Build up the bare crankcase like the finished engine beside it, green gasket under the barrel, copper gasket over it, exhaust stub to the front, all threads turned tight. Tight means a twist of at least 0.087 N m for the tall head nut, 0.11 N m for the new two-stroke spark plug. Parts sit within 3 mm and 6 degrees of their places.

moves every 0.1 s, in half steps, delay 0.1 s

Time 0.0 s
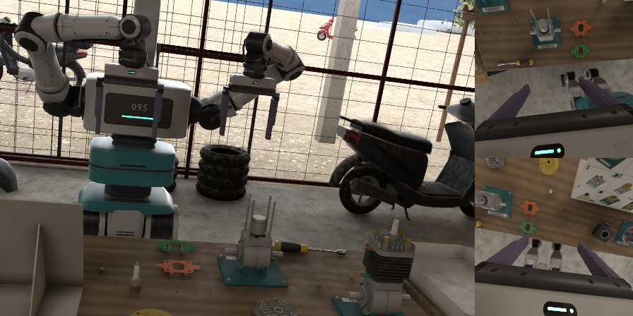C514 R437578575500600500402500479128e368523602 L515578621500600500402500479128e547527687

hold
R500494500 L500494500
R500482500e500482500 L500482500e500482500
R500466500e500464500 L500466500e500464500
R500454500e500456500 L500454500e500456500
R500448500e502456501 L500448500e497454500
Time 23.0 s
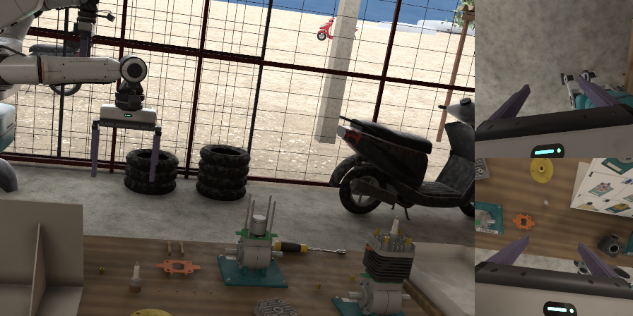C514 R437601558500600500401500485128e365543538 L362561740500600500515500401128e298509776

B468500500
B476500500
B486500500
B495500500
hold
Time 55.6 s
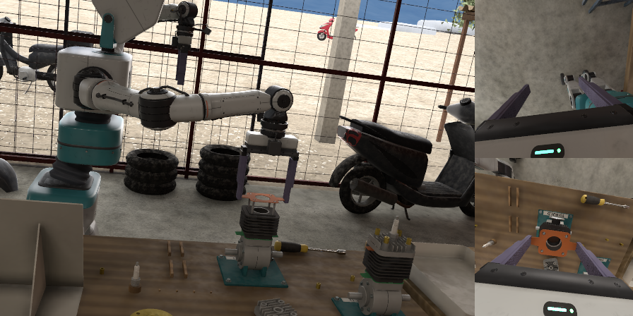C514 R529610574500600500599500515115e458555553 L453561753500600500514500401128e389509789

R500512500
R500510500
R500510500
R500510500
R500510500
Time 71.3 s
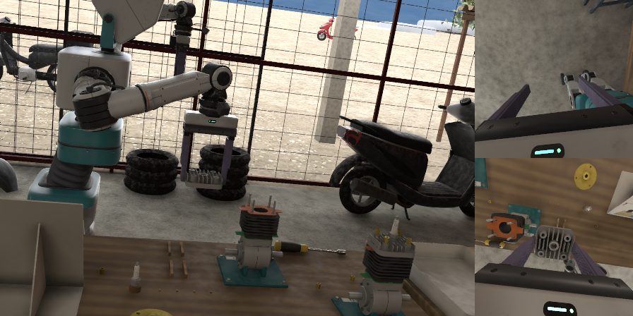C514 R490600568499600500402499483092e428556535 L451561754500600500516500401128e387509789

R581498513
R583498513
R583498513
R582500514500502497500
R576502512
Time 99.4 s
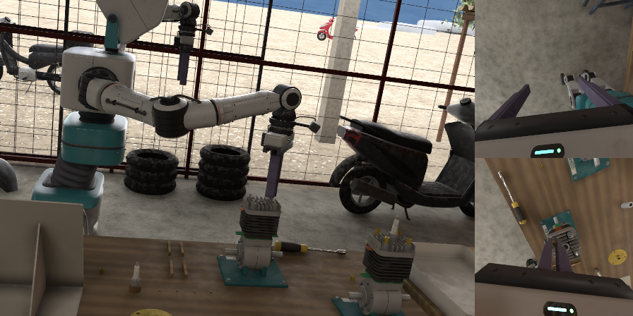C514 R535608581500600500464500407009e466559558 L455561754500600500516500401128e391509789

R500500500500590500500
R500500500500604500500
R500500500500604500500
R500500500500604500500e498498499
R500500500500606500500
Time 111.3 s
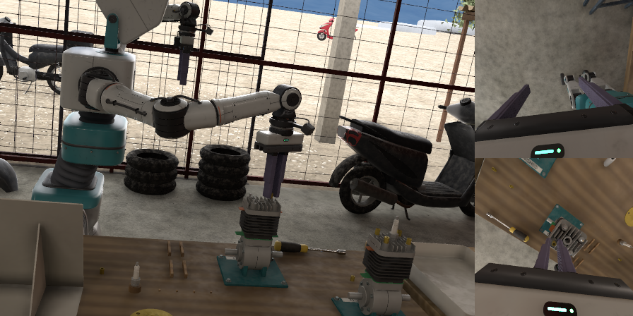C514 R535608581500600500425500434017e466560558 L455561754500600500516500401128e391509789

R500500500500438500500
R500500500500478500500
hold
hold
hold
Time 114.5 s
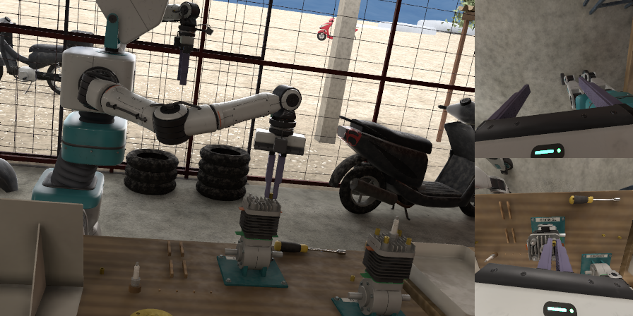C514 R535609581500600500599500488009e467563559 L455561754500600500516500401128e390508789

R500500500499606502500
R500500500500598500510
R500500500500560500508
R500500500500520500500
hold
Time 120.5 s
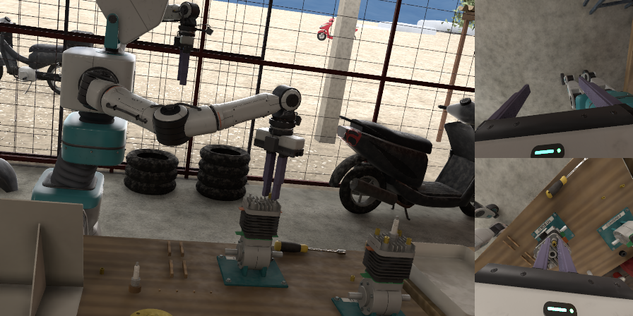C514 R535609581500600500575500434019e467564559 L455561754500600500516500401128e390509789

R501498498
R500484500
R500470500500500500511
R500466500e502478501
R500470500e503472500
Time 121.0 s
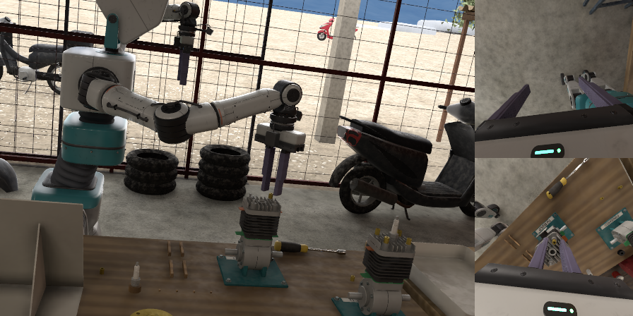C514 R535605581500600500575500434030e467563559 L455561754500600500516500401128e390509789

R498482499
hold
hold
hold
R482500493499498502504e487492484
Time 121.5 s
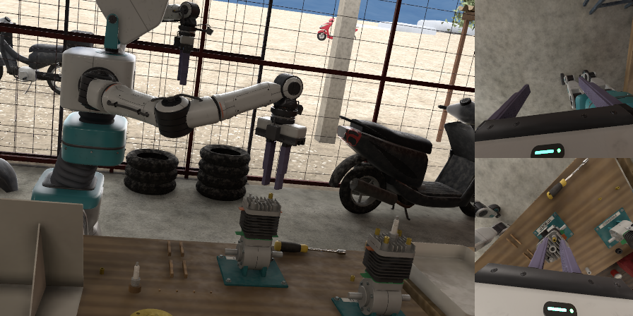C514 R535601581500600500575500434030e467559559 L455561754500600500516500401128e390509789

R459500486e467490464
R436498480
R417500474
R405500470502498501500
R401500469502496501500
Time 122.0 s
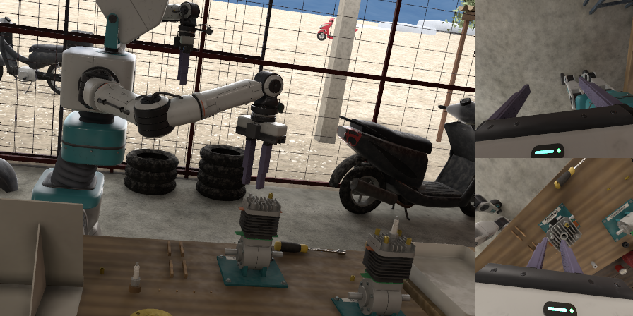C514 R519601576500600500576500435034e457559549 L455561754500600500516500401128e390508789

R401500469
R401504469
R405510470502498501500
R408516470
R410524471500498503500
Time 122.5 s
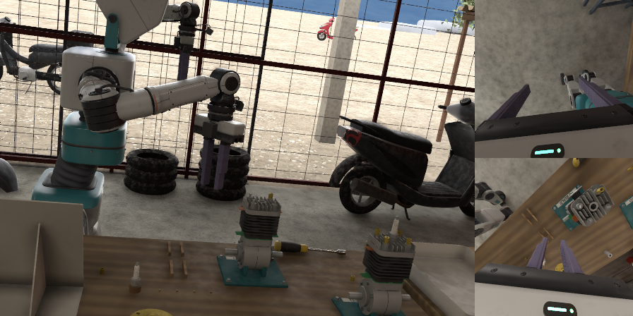C514 R492603567501600500577500437034e430557535 L455561754500600500516500401128e391508789

R411532472500498503500
R415540473
R420548474502498501500e400480504
R421554475e406482512
R421558475500498500500e408480519
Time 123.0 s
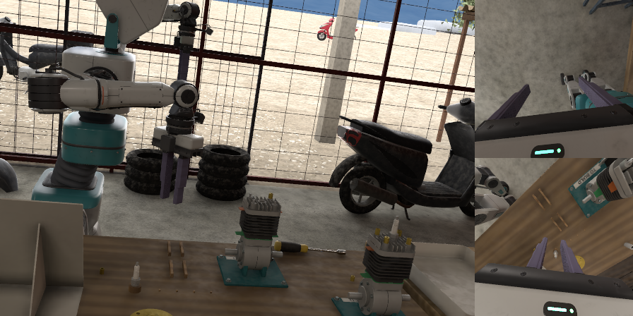C514 R469614560500600500578500438034e401550533 L455561754500600500516500401128e391509789

R421560475e414482524
R423562474500498500500
R423562474
R424564475500498500500
R430566478499496502500e451490527
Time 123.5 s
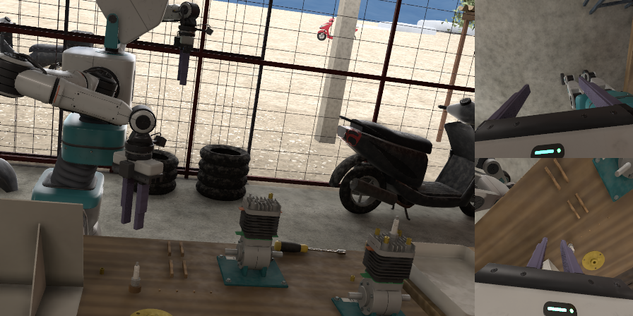C514 R447631553500600500579500439034e377545540 L455561754500600500516500401128e391509789

R437566481e461498522
R452564486
R466558487500498500500
R482546493
R494536498
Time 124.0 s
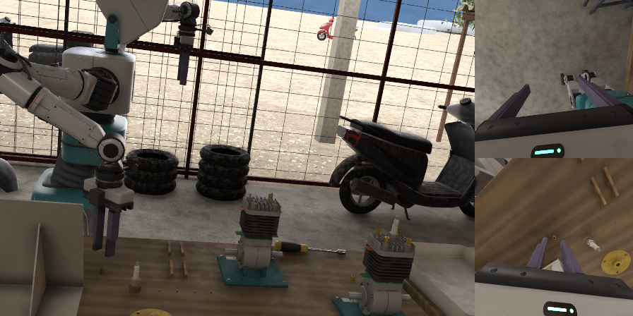C514 R433649548500600500581500441034e368543545 L455561754500600500516500401128e390509789

R498528499
R500520500
hold
R500502500
hold
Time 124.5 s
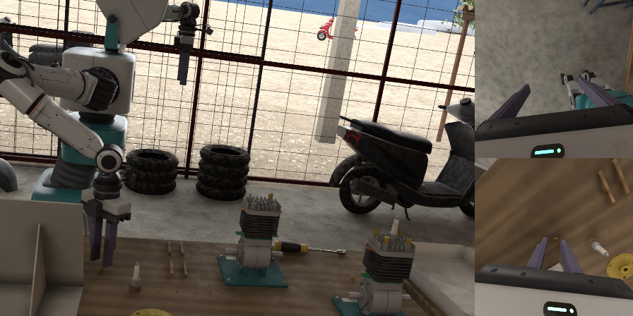C514 R433654548500600500581500441034e371545543 L455561754500600500516500401128e390509789

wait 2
R504510501500504500488
R507520501500510500500
R506522500500512500500
R503522500500510500500e508518494
R502518501500506500500e501514496
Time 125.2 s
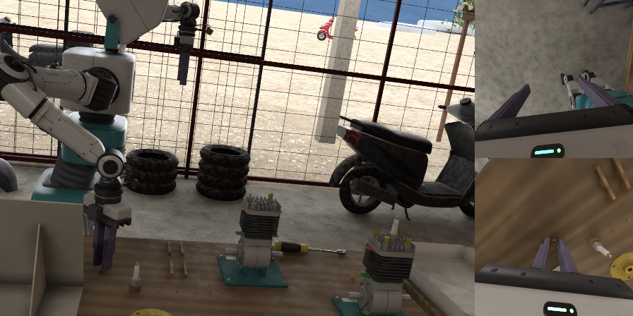C514 R434658548500600500577500437022e373547541 L455561754500600500516500401128e390509789

R500512500500504500500e505506497
R500506500
hold
hold
R500500500500500500478
R500502500
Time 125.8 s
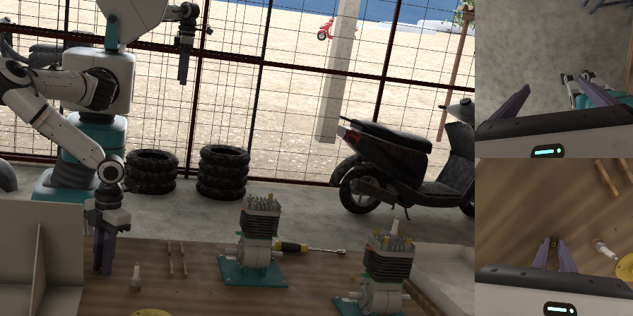C514 R434661548500600500575500434022e374549541 L455561754500600500516500401128e390509789

hold
hold
hold
hold
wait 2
R500478500500498500500
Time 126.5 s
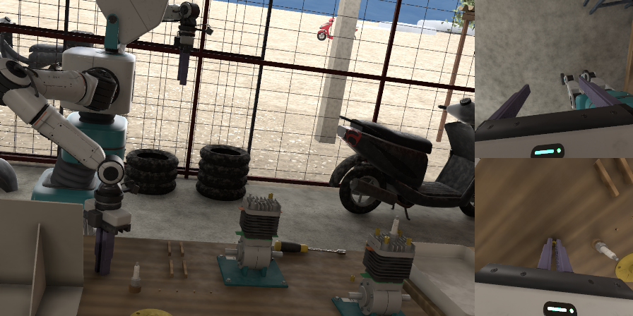C514 R434661548500600500575500434009e374549541 L455561754500600500516500401128e390509789

R503456503500490500500
R513446503500468500500
R527440505500444500500e500488503
R542440509500424500500
R552444510500410500500
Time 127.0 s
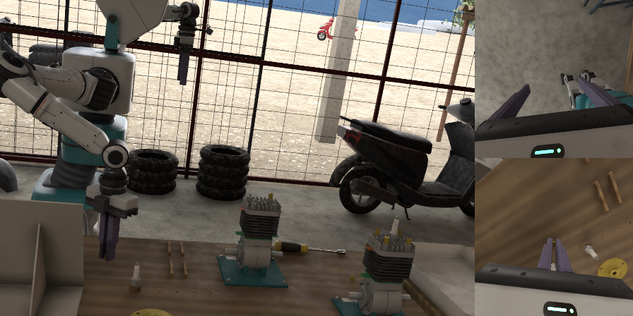C514 R437650549500600500589500454009e372545542 L455561754500600500516500401128e390509789

R556450511502404501500e540502481
R561454512502404501500e539512478
R562456513501404498500e548514480
R562456513501404498500e552512481
R562456513501406498500e554518483
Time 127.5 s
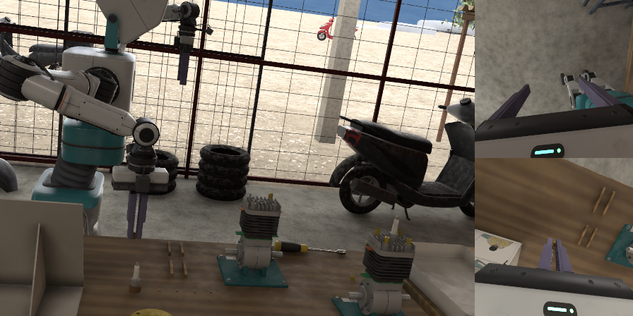C514 R453635552499600500591501541009e383546537 L455561754500600500516500401128e390508789

R563458512501406498500
R565458513498404499500
R564458514498404499500
R562458513500404500500
R563456512500404500500
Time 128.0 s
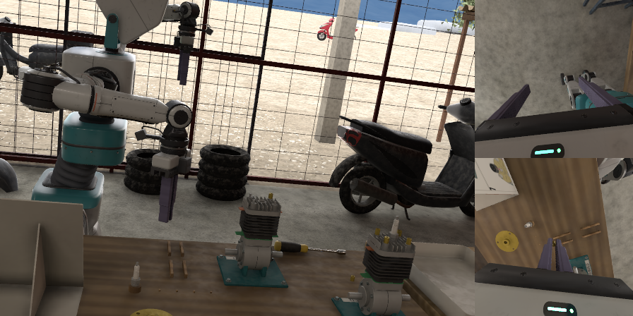C514 R470623556500600500523500597009e399550533 L455561754500600500516500401128e390509789

R563456512500404500500
R563458512500404500500
R565460513501404498500
R566460514501404498500
R566464514500404500500
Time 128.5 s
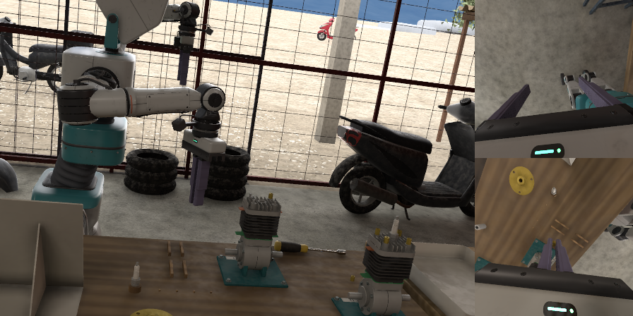C514 R488611559499600501436499577009e419555533 L455561754500600500516500401128e390509789

R568468513498404499500
R572472514498404499500e574506523 Le500500500
R574480515498406499500
R575488516500406497500
R571498515501408498500
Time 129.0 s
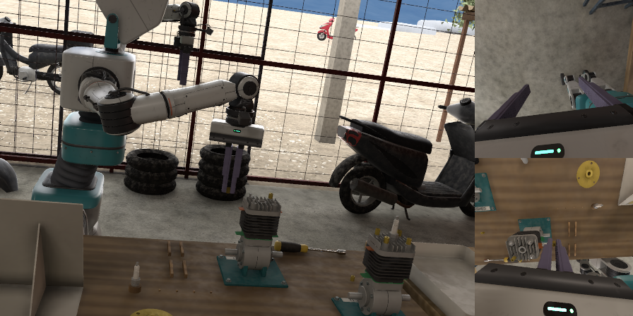C514 R508603563499600500400499497009e441558539 L455561754500600500516500401128e390509789

R563502512498424499500
R552506510498446499500
R532514506500472497500
R512518502
R503514500
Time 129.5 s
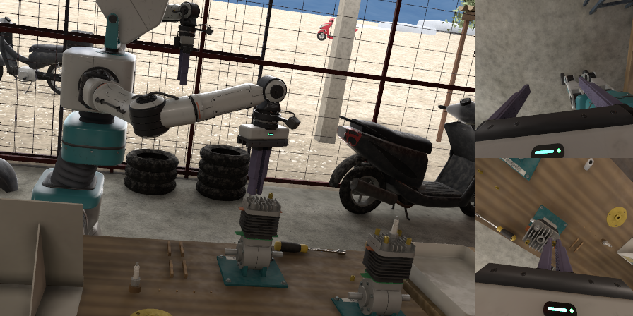C514 R523604567499600500420500440009e454559547 L455561754500600500516500401128e390509789

R500504500500500500500
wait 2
R500500500
R500502500
R500504500
R500508500
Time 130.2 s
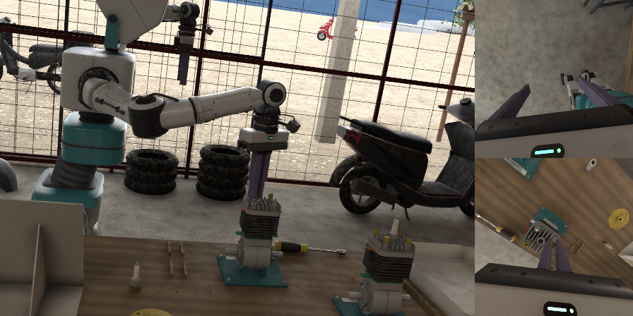C514 R523606567500600500420500440009e454559547 L455561754500600500516500401128e390509789

R500510500
R500512500
R500510500
R500506500
hold
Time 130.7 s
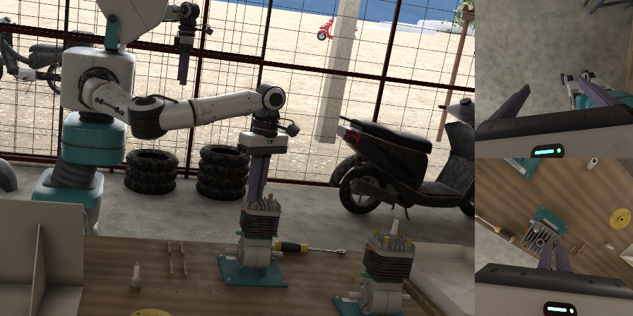C514 R523608567500600500420500440009e453560547 L455561754500600500516500401128e391509789

hold
R500504500500544500500
R500504500500588500500
R500504500500602500500
R499504502500604500500
R500502503500604500500
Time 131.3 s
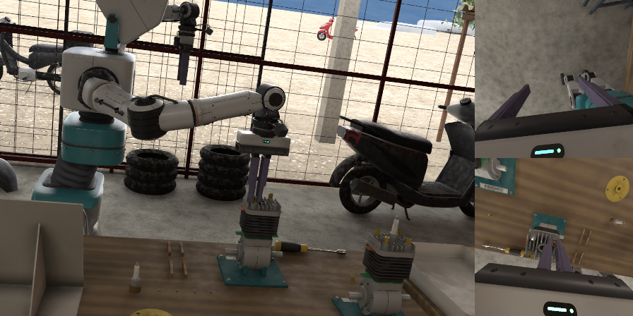C514 R523608567500600500401500488009e453560547 L455561754500600500516500401128e390509789

R500502503499604502500
R502502501500604500500e498496499
R502502501500602500500
R502502501500602500500
R502502501500602500500
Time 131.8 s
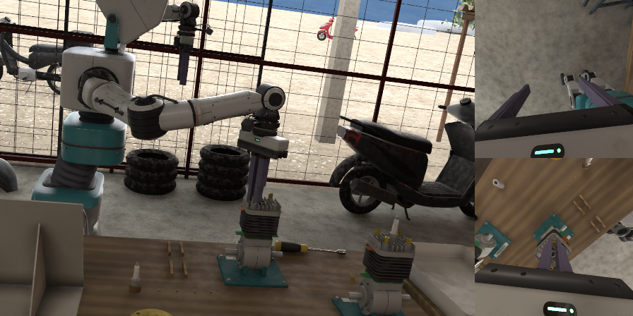C514 R523608567500600500435500576009e454560547 L455561754500600500516500401128e390509789

R502502501500604500500
R502502501500604500500
R502502501500602500500
R502502501500602500500
R502502501500602500500
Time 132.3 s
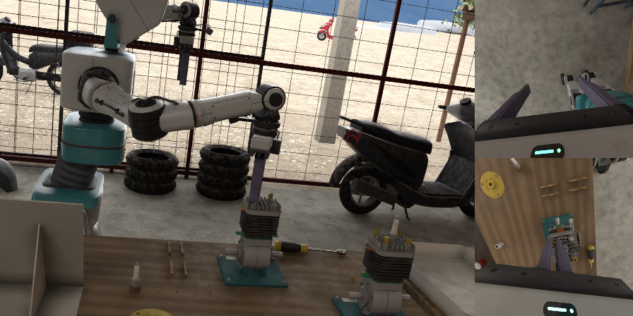C514 R523608567499600500528500596009e454561547 L455561754500600500516500401128e390509789

R502502501500602500500
R500502500500602500500
R500502500500604500500e497496497
R500502500500604500500
R500502500500602500500
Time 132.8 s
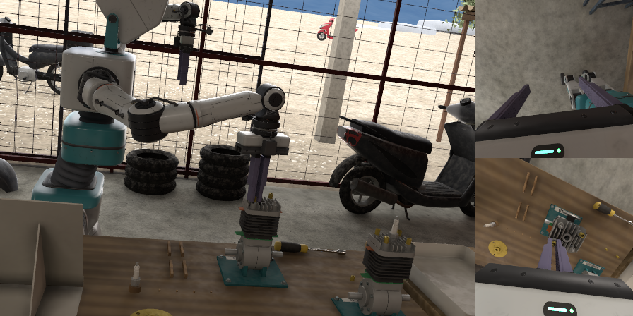C514 R523608567500600500595500530009e454561547 L455561754500600500516500401128e390508789

R500502500499602502500
R500502500499602502500
R500502500500604500500
R500502500500596500510
R500502500500558500508
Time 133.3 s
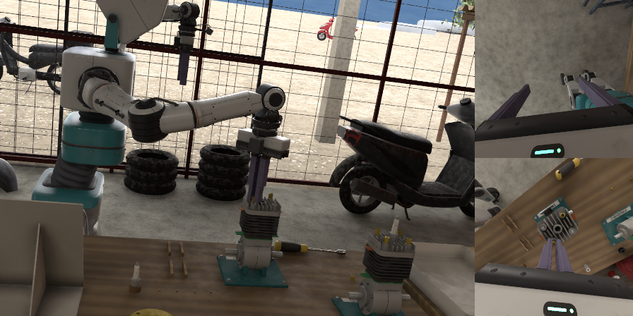C514 R523608567500600500578500437009e454562547 L455561754500600500516500401128e390508789

R500502500500520500500
hold
R500500500500492500500
R500500500500456500500
R500500500500416500500
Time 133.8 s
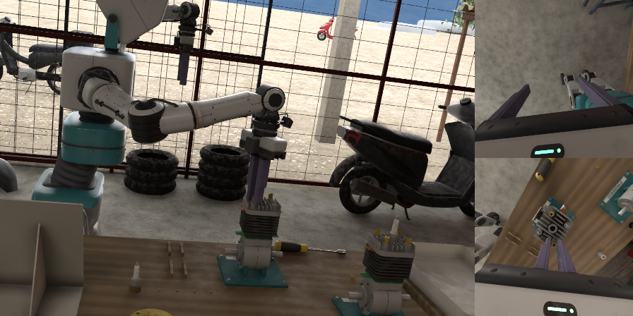C514 R523608567500600500560500420017e454562547 L455561754500600500516500401128e390508789

R500500500500398500500
R500500500500396500500
R500500500500394500500
R500500500500394500500
R500500500500396500500
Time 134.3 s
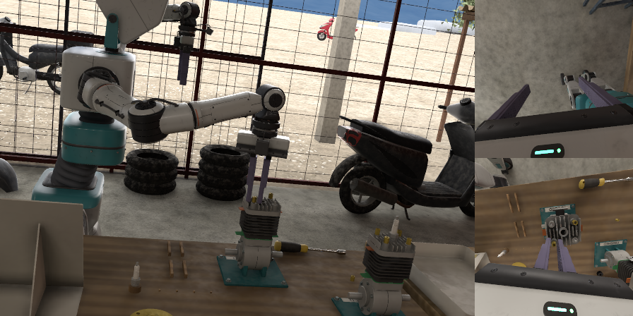C514 R523609567500600500600500499017e454562547 L455561754500600500516500401128e390508789

R500500500500396500500
R500500500500394500500e497492497
R500500500500394500500
R500498500500396500500
R500500500500396500500
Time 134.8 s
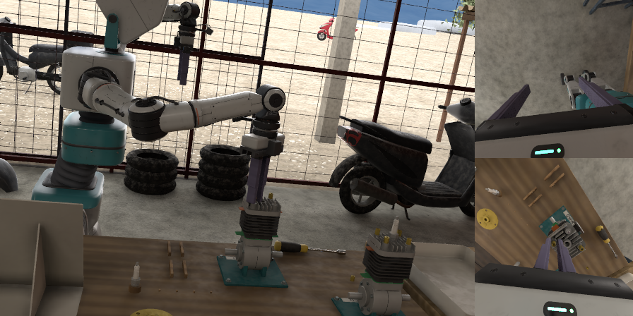C514 R523609567500600500554500584017e454561547 L455561754500600500516500401128e390509789

R500500500501396498500
R500500500502396501500
R500500500500394500500
R500500500500394500500
R498500499500396500500
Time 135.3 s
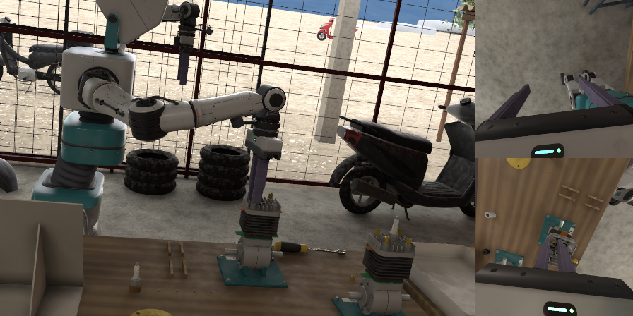C514 R523608567500600500458500591017e454561547 L455561754500600500516500401128e390508789

R500500500500396500500
R500500500500396500500
R500500500500394500500
R500500500500394500500
R500500500502396501500
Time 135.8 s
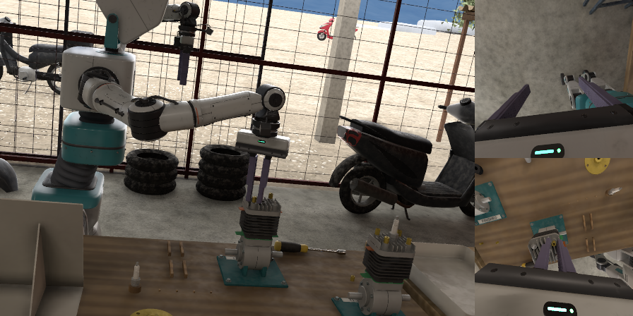C514 R523608567500600500401500513017e454561547 L455561754500600500516500401128e390508789

R500500500502396501500
R500500500500396500500e497492497
R500500500500396500500
R500500500500402500483
R500500500500438500500
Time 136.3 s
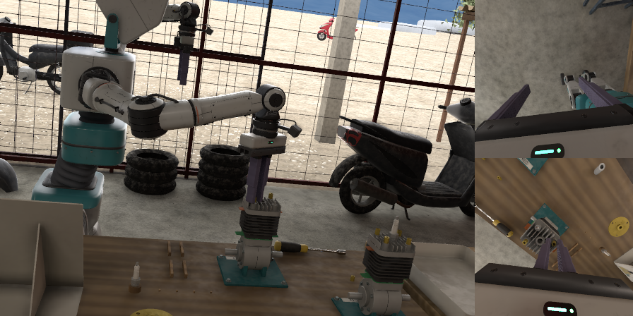C514 R523608567499600500435500424017e453559546 L455561754500600500516500401128e390509789

R500500500500476500500
hold
hold
hold
hold
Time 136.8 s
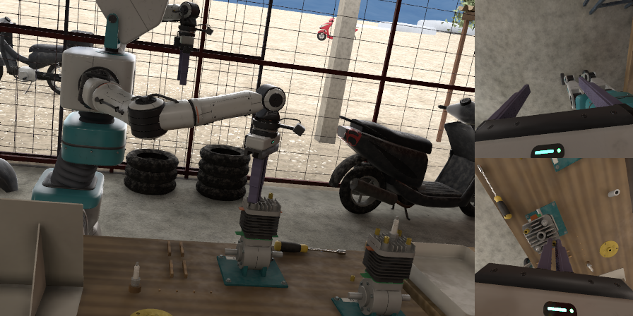C514 R523608567499600500459500409009e453559546 L455561754500600500516500401128e390509789

hold
R500500500500546500500
R500500500500590500500
R500500500500604500500
R500500500500604500500
R500500500500604500500
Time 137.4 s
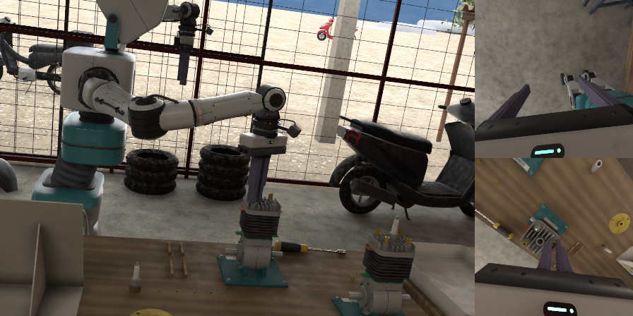C514 R523608567499600500418500443009e454560547 L455561754500600500516500401128e390509789

R500500500500604500500
R500500500500606500500
R500500500500606500500
R500500500500604500500
R500500500499604502500e500496500
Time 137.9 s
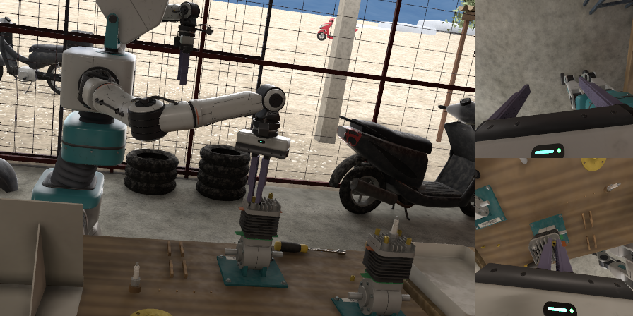C514 R523608567500600501408500538009e454561547 L455561754500600500516500401128e390509789

R500500500499606502500
R500500500500606500500
R500500500500604500500
R500500500500604500500
R500500500500606500500
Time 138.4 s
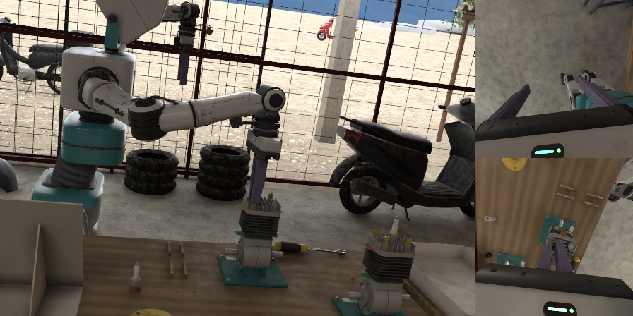C514 R523608567500600501483499598009e454561547 L455561754500600500516500401128e390508789

R499500502499606502500
R499500502499604502500
R499500502500604500500
R499500502500604500500
R499500502500604500500
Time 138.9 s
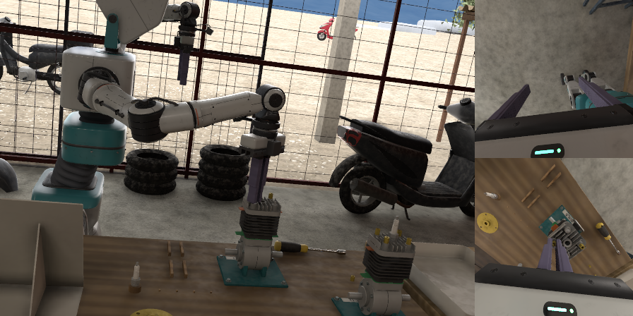C514 R523609567500600500574500567009e454561547 L455561754500600500516500401128e391508789

R499500502500606500500e498498499
R499500502500606500500
R499500502502604501500
R500500503502604501500
R502500501500606500500
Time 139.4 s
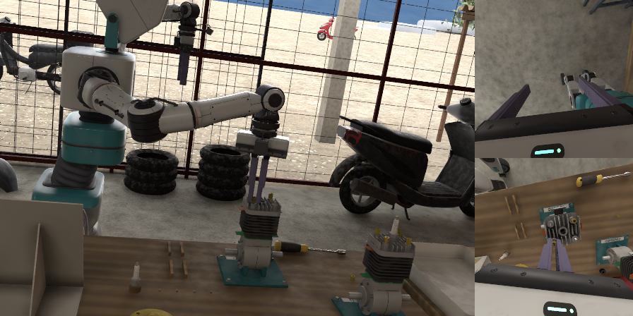C514 R523609567500600500596500474009e453562547 L455561754500600500516500401128e390508789

R502500501500598500510
R502500501500560500508
R502500501500520500500
hold
R498500499500492500500
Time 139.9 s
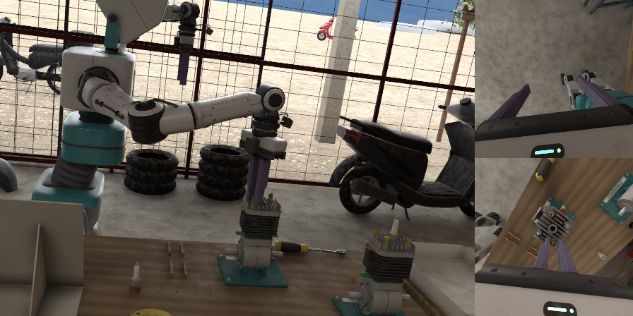C514 R523609567500600500559500419019e454562547 L455561754500600500516500401128e390508789

R498500499500456500500
R500500500500416500500
R500500500500398500500
R500500500500396500500e503492500
R500500500500396500500
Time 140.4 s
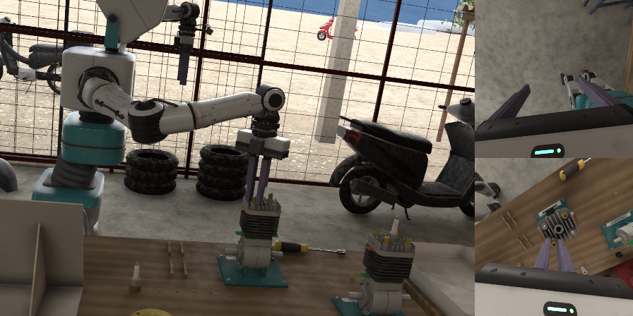C514 R523609567500600500592500461017e454562547 L455561754500600500516500401128e390508789

R500500500500394500500
R500500500500394500500
R500500500500396500500
R500500500500396500500
R500500500500394500500
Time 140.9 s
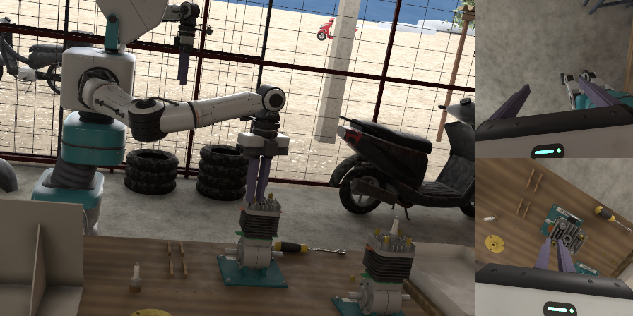C514 R523609567500600500583500556017e454561547 L455561754500600500516500401128e390509789

R500500500500394500500
R500500500501396498500
R500500500501396498500
R500500500500396500500
R500500500500396500500
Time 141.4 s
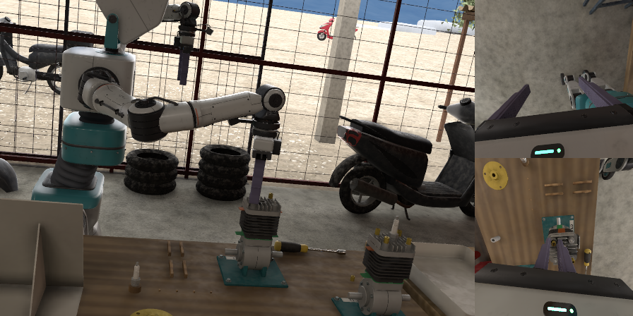C514 R523609567500600500497500600017e454561547 L455561754500600500516500401128e390509789

R500500500500394500500e497492497
R500500500500394500500
R500500500500396500500
R500500500500396500500
R500500500500396500500
